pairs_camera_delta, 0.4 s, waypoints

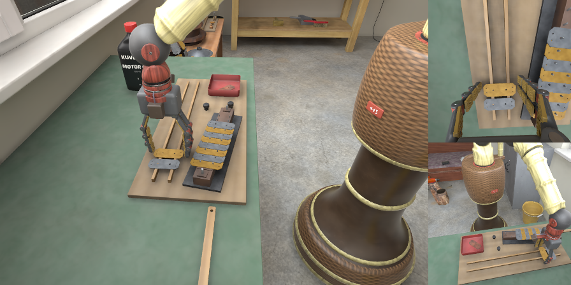R -122 13 708, 3 76 65, 99 5 -10, 89. Camera 504, -2 -76 -65

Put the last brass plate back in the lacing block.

position x=+0 y=+0 z=+0 rotation rx=+0.0 ry=-0.1 rz=+0.1 grip=-15
